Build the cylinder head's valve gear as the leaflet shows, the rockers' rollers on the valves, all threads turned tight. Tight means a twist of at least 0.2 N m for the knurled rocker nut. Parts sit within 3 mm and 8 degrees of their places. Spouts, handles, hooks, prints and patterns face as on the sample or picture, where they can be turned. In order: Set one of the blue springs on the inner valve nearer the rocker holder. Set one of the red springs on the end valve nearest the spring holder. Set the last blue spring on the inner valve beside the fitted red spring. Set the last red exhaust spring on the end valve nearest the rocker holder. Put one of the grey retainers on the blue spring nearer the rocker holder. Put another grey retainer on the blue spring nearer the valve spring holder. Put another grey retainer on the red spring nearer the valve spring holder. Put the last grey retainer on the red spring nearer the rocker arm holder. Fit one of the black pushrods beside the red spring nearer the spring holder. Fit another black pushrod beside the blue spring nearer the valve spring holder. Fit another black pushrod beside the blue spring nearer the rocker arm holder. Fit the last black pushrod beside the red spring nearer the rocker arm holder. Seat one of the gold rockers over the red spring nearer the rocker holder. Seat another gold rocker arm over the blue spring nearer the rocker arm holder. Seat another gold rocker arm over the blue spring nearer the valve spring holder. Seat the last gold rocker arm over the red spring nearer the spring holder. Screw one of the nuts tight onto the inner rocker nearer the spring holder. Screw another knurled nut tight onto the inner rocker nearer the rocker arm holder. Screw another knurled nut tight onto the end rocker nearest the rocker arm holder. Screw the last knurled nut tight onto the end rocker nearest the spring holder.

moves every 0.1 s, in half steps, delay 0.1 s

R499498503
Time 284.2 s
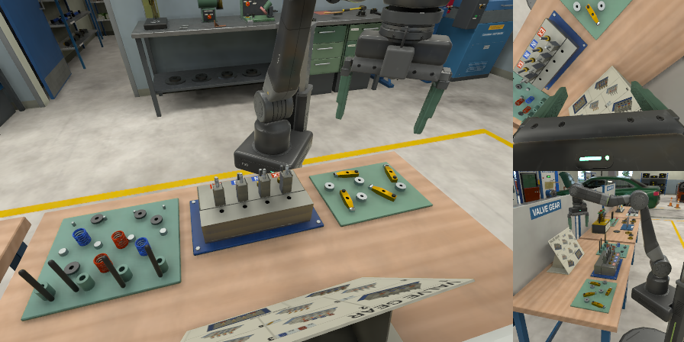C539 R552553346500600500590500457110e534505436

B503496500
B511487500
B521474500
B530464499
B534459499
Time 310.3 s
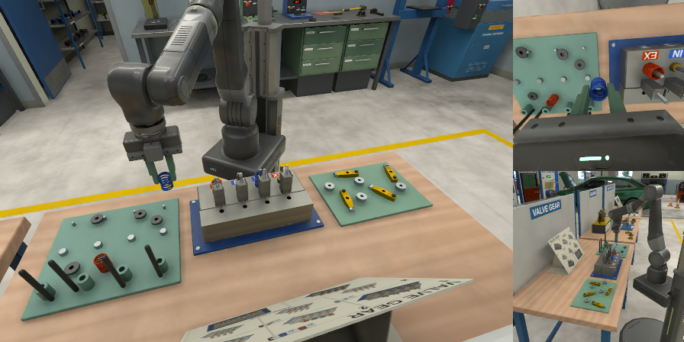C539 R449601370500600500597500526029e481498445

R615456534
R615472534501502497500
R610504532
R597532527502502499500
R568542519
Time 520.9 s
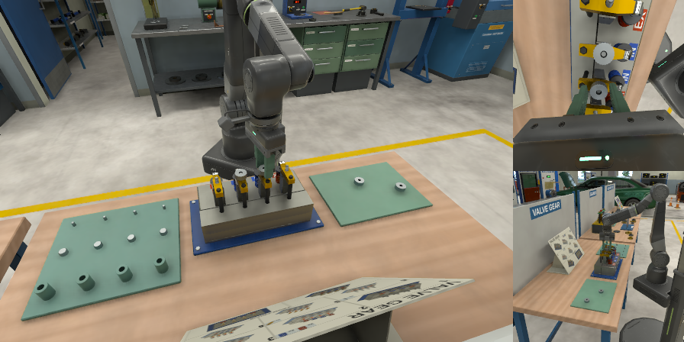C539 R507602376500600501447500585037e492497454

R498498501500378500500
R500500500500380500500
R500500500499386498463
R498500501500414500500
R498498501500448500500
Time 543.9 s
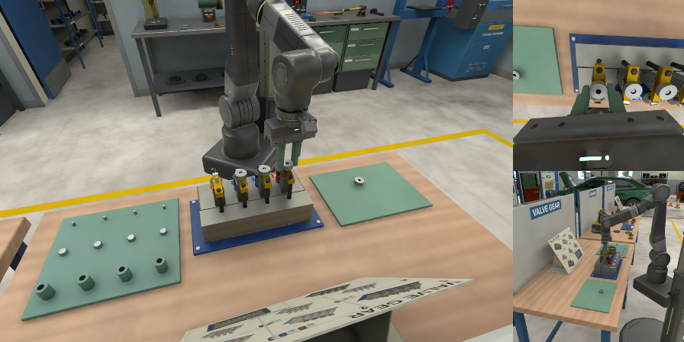C539 R521601380500600501407500463029e494497455

R498500501498620501500
R498500501500620500500
R498500501500620500500
R498500501500620500500
R498500501500622500500
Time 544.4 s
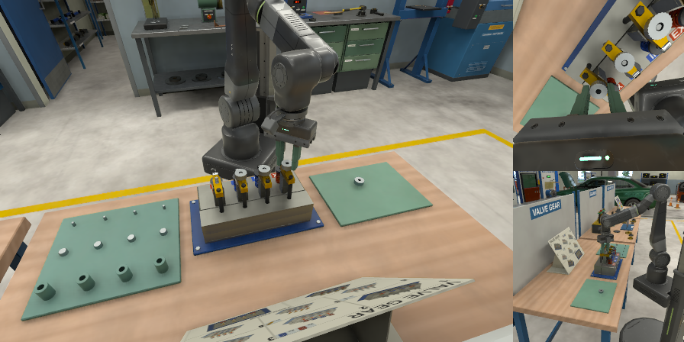C539 R521601380500600500420500560029e494497455

R498500501500622500500
R498500501500622500500
R498500501500620500500
R498500501500620500500
R498500501500622500500
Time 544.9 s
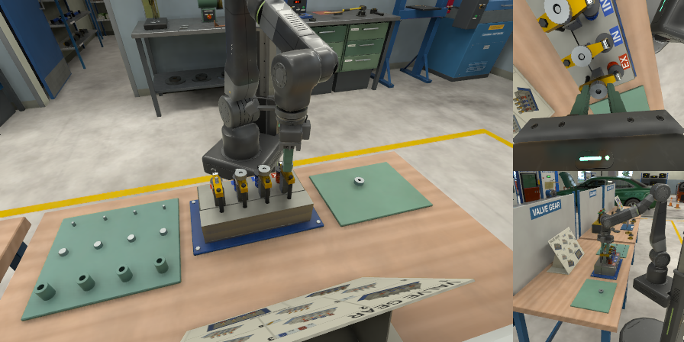C539 R521601380500600500519500598029e494497455

R498500501500622500500
R498500501500622500500
R498500501500620500500
R498500501500620500500
R498500501500622500500
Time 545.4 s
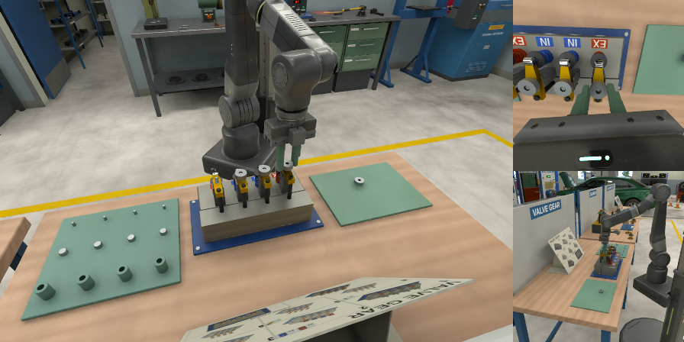C539 R521601380500600500597500525029e494497455

R498500501500622500500
R498500501500622500500
R498500501500620500500
R498500501500620500500
R498500501500622500500
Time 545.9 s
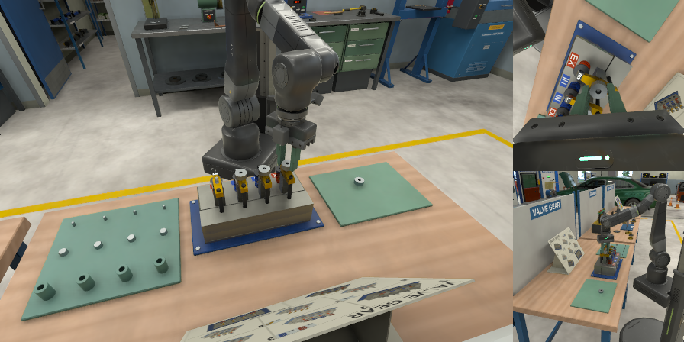C539 R521601380500600500565500424029e494497455

R498500501500622500500
R498500501500622500500
R498500501500620500500
R498500501500614500510
R498500501500586500508
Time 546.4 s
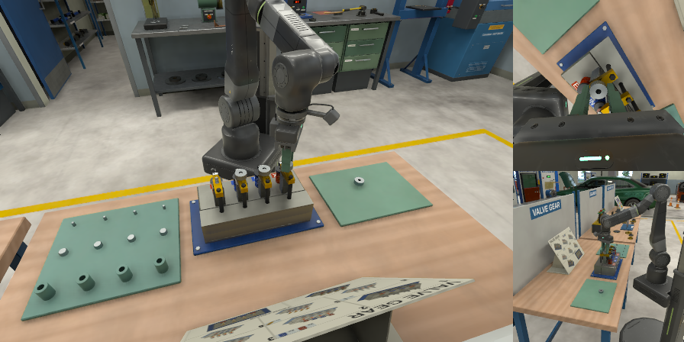C539 R521601380500600500460500408029e494497455

R498500501500552500500
R498498501500524500500
R498498501500508500500
hold
hold
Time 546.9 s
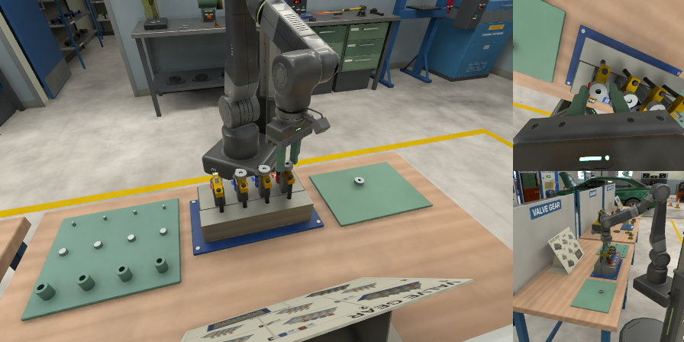C539 R521601380500600500424500435037e494497455

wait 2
R498500501500450500500
R498502501500400500500
R498500501500380500500
R498500501500380500500
R498500501499380498500
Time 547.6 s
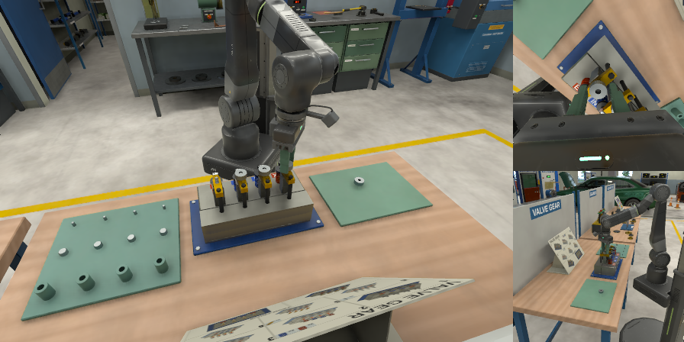C539 R521602380499600500472500404037e495497455

R499500503500378500500
R498498501500378500500
R500498500500380500500
R500498500500380500500
R498500501500378500500
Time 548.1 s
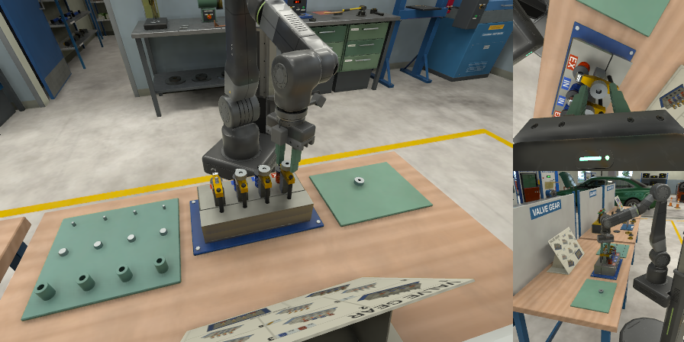C539 R521602380500600500574500433037e494497455

R498500501500378500500
R498500501500380500500
R498498501500380500500
R498498501500378500500
R498500501500378500500
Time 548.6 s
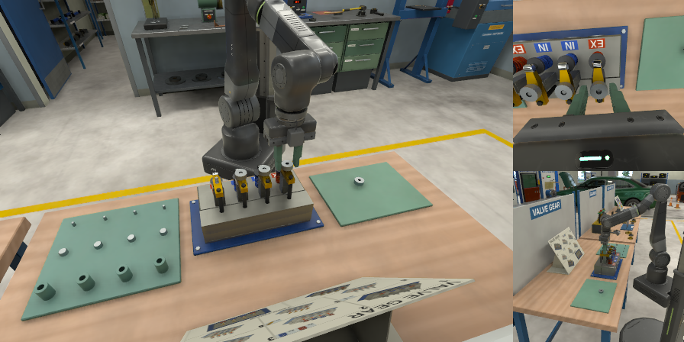C539 R521602380500600500593500537037e494497455

R499500503500380500500
R499500503500380500500
R500498500500378500500
R500500500500378500500
R498500501500380500500
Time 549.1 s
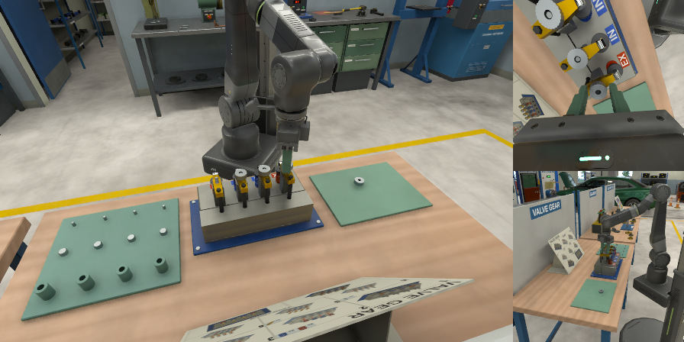C539 R521602380501600500507500600037e494497455

R498500501500380500500
R498498501500378500500
R498498501500378500500
R498500501500380500500
R498500501499380498500
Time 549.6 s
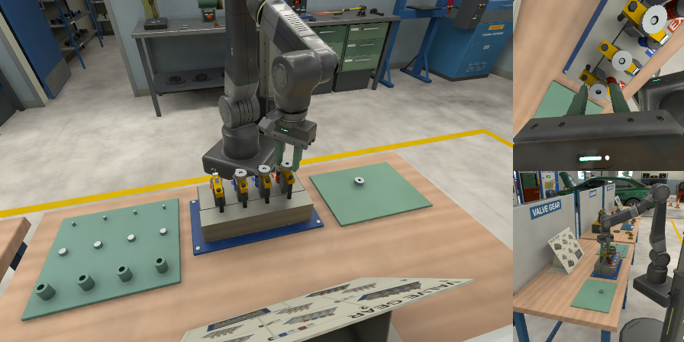C539 R521601380500600501413500549037e495497455

R498500501499384498488
R498498501500414500500
R498498501500448500500
R498500501500476500500
hold
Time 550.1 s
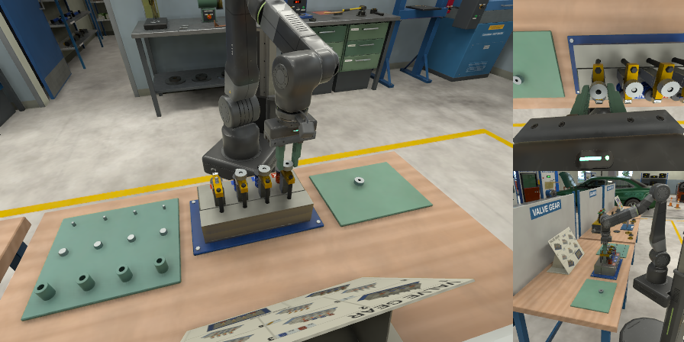C539 R521602380500600501406500466029e495497455

hold
hold
hold
R498500501500550500500
R498500501500600500500
R498500501500620500500
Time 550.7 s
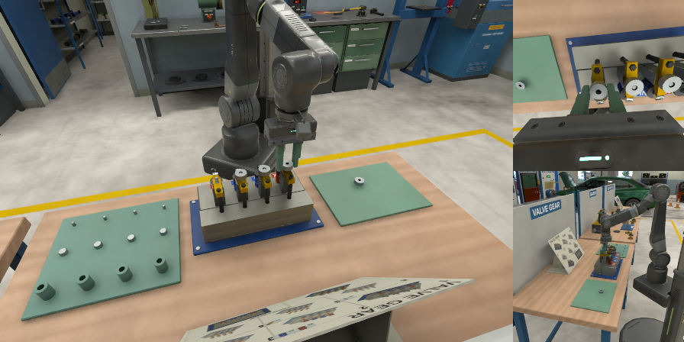C539 R521602380500600501401500487029e495497455

R498500501500620500500
R498500501500620500500
R498500501500620500500
R498500501500622500500
R498500501500622500500
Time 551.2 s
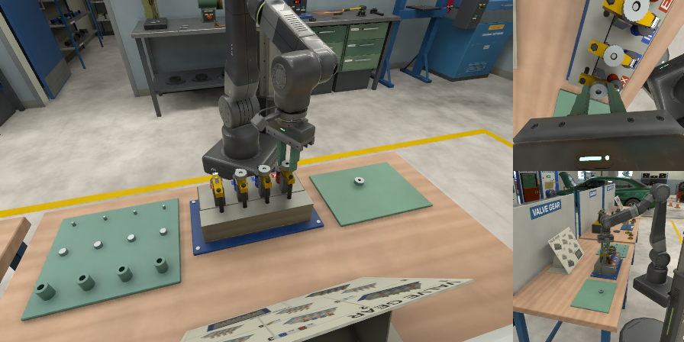C539 R521602380501600500444500583029e494497455

R498500501500622500500
R498500501500620500500
R498500501500620500500
R498500501500622500500
R498500501500622500500
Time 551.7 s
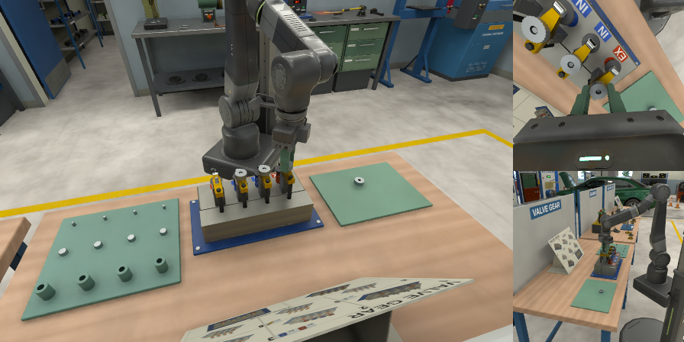C539 R521602380500600500550500586029e494497455

R498500501500622500500
R498500501500620500500
R498500501500620500500
R498500501500622500500
R498500501500622500500
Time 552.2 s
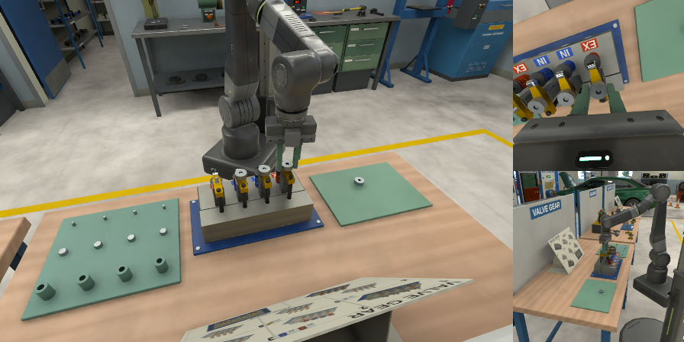C539 R521602380500600499600500492029e494497455

R498500501500622500500
R498500501500622500500
R498500501500620500500
R498500501500620500500
R498500501500622500500
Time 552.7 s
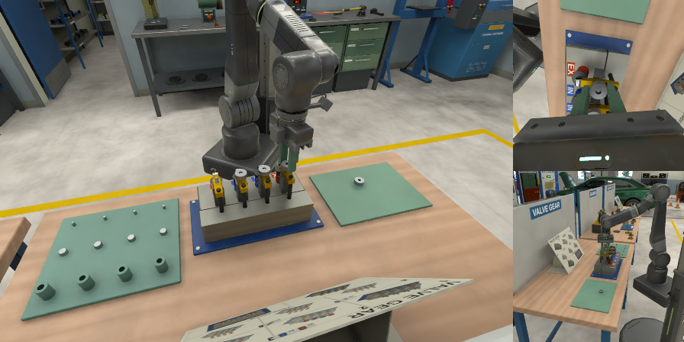C539 R521602380499600500537500407029e495497455

R498500501500622500500
R498500501500622500500
R498500501500616500510
R498500501500586500508
R498500501500552500500
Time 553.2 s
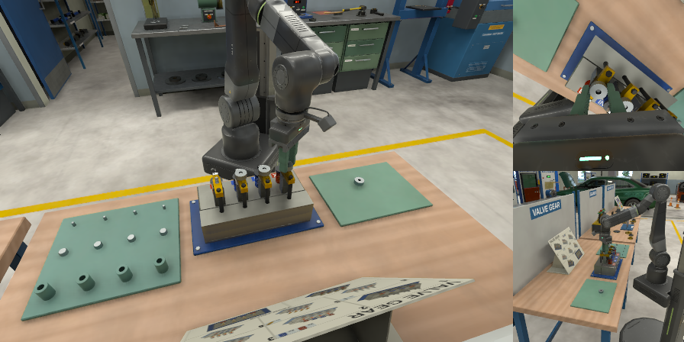C539 R521602380500600500435500424029e495497455

R498500501500524500500
hold
hold
hold
R498498501
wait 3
R498500501500450500500
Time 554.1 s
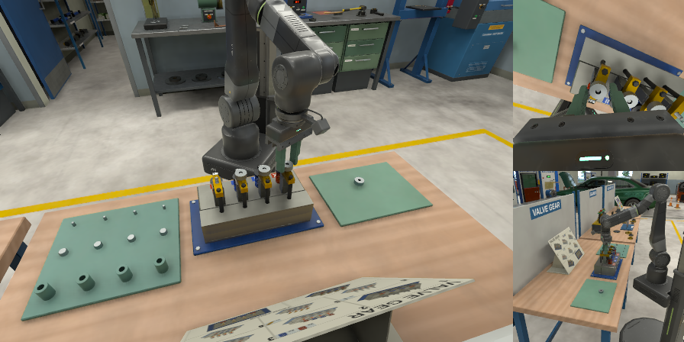C539 R521602380500600501424500435037e495497455

R498500501500400500500
R499500503500380500500
R499500503499380498500
R498500501499380498500
R498500501500378500500
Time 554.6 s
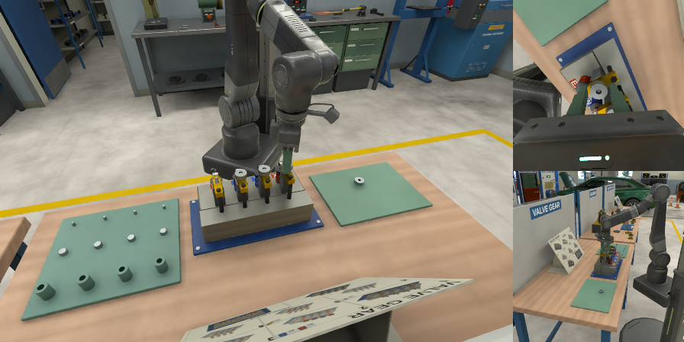C539 R521602380500600500494500400037e495497455

R498500501500378500500
R500500500500380500500
R498498501500380500500
R498498501500378500500
R498498501500378500500
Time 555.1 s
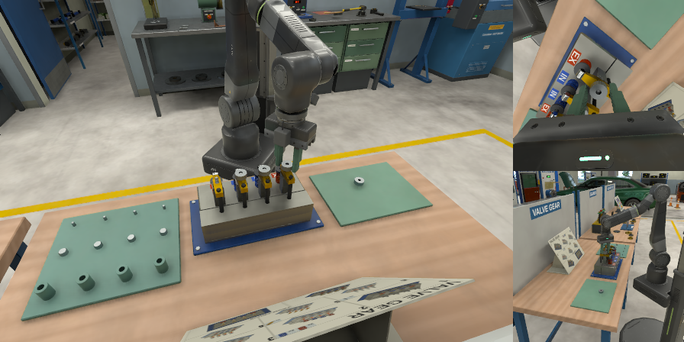C539 R521602380500600500587500451037e494497455

R500500500500380500500
R498500501500380500500
R498500501500378500500
R498498501500378500500
R498500501500380500500
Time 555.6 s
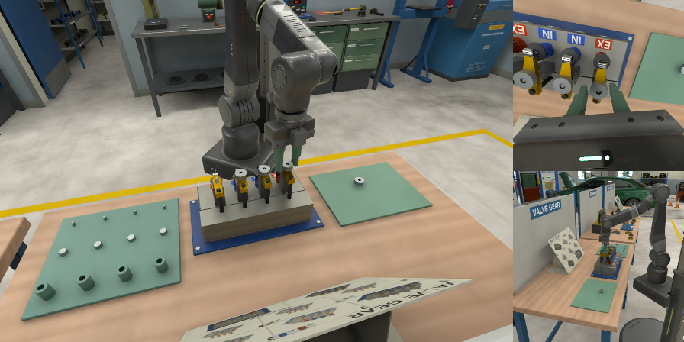C539 R521602380500600500582500557037e494497455

R498500501500380500500
R498500501500378500500
R498498501500378500500
R498498501500380500500
R498500501500380500500
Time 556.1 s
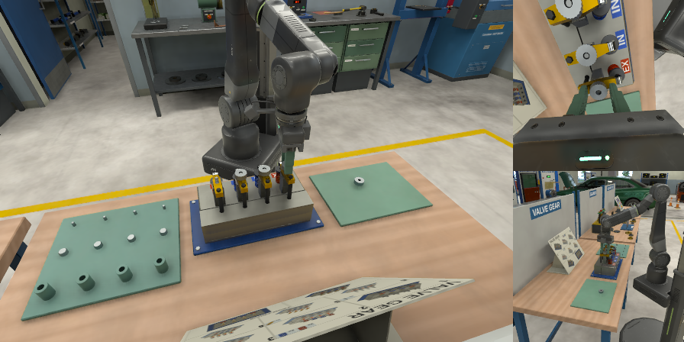C539 R521602380500600500484500599037e495497455

R501500502500378500500
R501500502499378498500
R498498501499380498500
R496498502500380500500
R498500501500384500488
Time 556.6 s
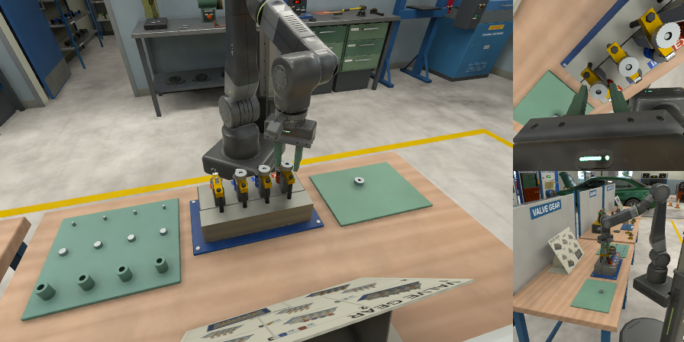C539 R521602380500600500408500540037e495497455

R500500500500414500500
R498500501500448500500
R498498501500476500500
hold
hold
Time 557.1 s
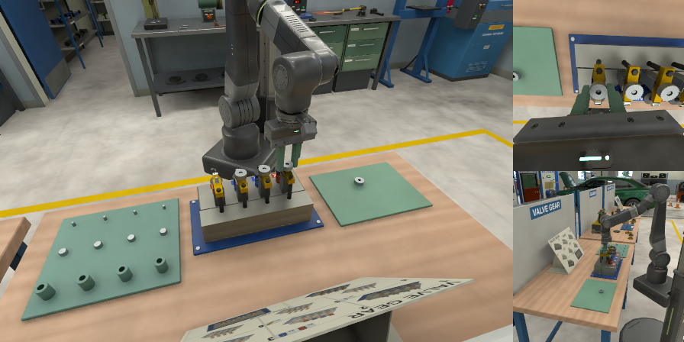C539 R521602380500600501407500463029e495497455

hold
hold
R498500501500550500500
R498500501500600500500
R498500501500618500500
R498500501500620500500
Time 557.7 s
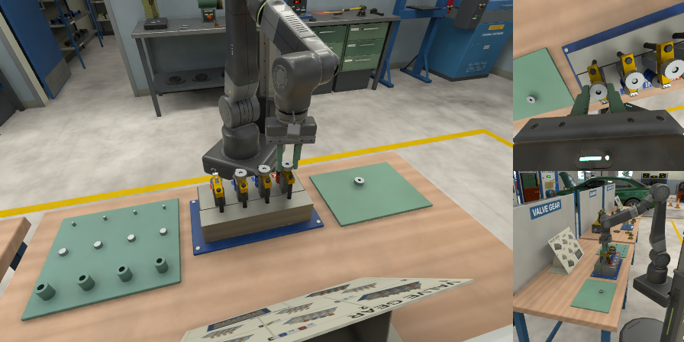C539 R521602380500600501400500509028e495497455

R498500501498622501500
R498500501498622501500
R498500501500620500500
R498500501500620500500
R498500501500622500500
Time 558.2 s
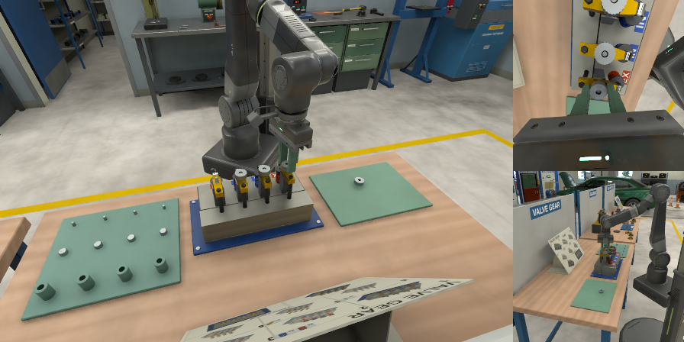C539 R521602380500600500464500593028e495497455

R498500501500622500500
R498500501500622500500
R498500501500620500500
R498500501500620500500
R498500501500622500500
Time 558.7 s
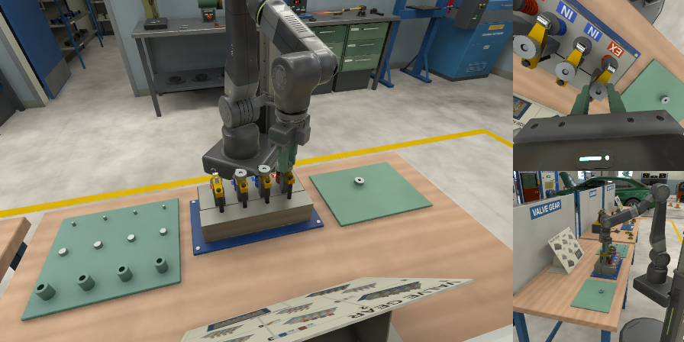C539 R521602380500600500568500573028e495497455

R498500501500622500500
R498500501500620500500
R498500501500620500500
R498500501500622500500
R498500501500622500500
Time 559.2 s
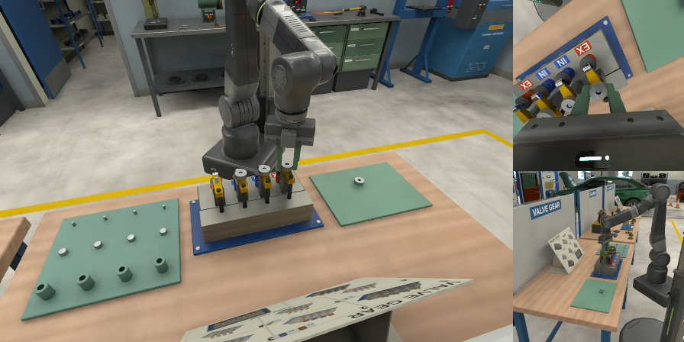C539 R521602380500600500596500471028e495497455

R498500501500622500500
R498500501500622500500
R498500501500620500500
R498500501500620500500
R498500501500622500500
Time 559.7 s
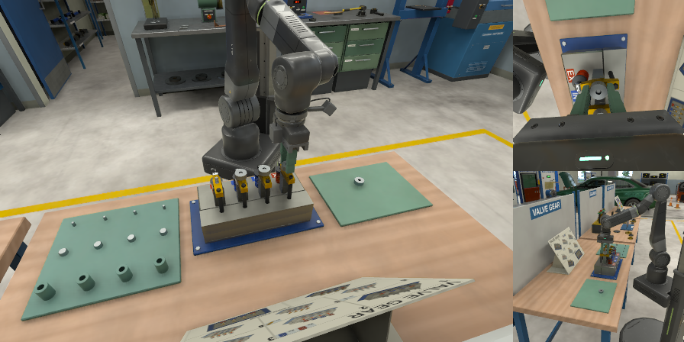C539 R521602380500600500515500401028e495497455

R498500501500622500500
R498500501500616500510
R498500501500586500508
R498500501500552500500
R498500501500524500500
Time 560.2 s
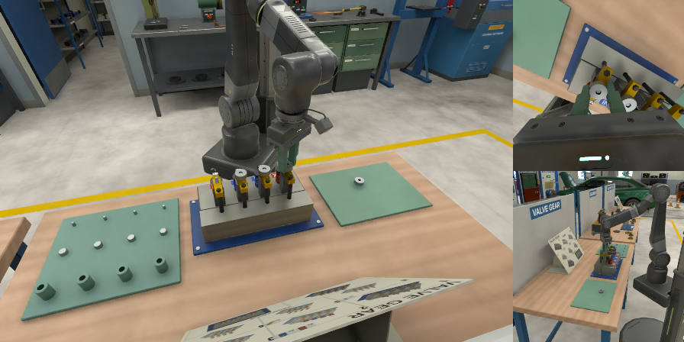C539 R521602380500600500429500430031e495497455

hold
hold
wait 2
R498498501500450500500
R498498501500400500500
R498498501500380500500
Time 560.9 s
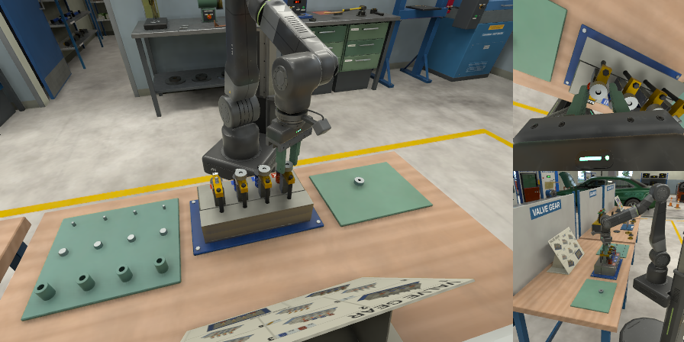C539 R521602380500600500434500425036e495497455

R498500501500380500500
R498500501500380500500
R498500501500378500500
R498498501500378500500
R498498501500380500500
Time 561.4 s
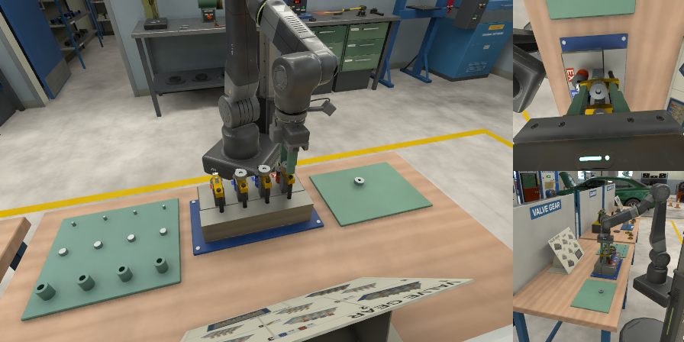C539 R521602380500600500538500408036e495497455

R499500503500380500500
R499500503500378500500
R498498501500378500500
R500498500500378500500
R500500500501380502500
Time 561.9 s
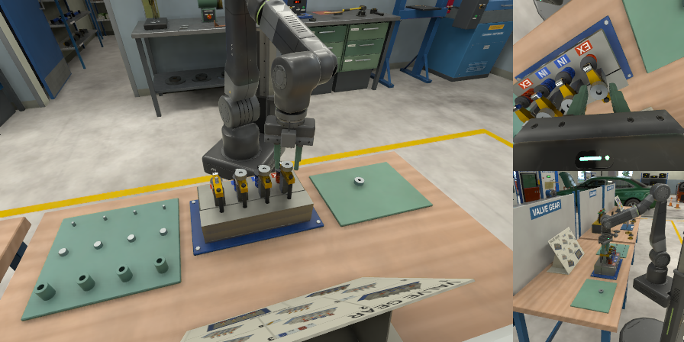C539 R521602380500600499600500494036e494497455

R498500501501380502500
R498500501500378500500
R498500501500378500500
R498500501500380500500
R498498501500380500500
